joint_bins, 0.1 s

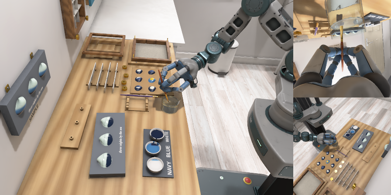R joints 106 -72 51 116 -69 -10 -106, 503 -120 121, 73 61 -30, -16 58 80, 13, tips 0 -15 157, 15 0 157, 0 17 157, -15 0 157. Torso joints 574. Base. Camera 563 620 670, 1 -77 -64, -99 -7 8

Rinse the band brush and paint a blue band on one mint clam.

132 126 127 133 127 129 124 0 128 128 128 128 128 128 128 128 128 128 128 128 128 128 128 128
